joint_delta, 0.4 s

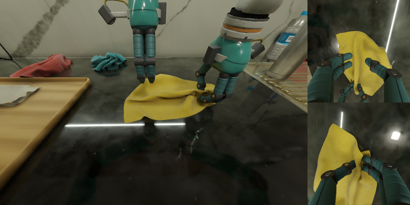R joints 83 56 -86 112 77 -71 -119, 427 -146 871, 12 2 -99, -96 -27 -12, 8, tips 0 -12 143, 12 15 145, -12 10 145. L joints 89 32 -75 85 -84 88 70, 438 17 930, -14 -1 -99, 99 1 -14, 30, tips 0 24 145, 12 -23 146, -12 -23 147. Torso joints 488. Base. Head 0 42. Camera 192 0 1051, 74 0 -67, 0 -100 0

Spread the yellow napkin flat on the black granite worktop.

R490519500543442520544503t500499501i500500500m500501501 L496420490351502498425501t500500500i500500500m500499500 B500500500
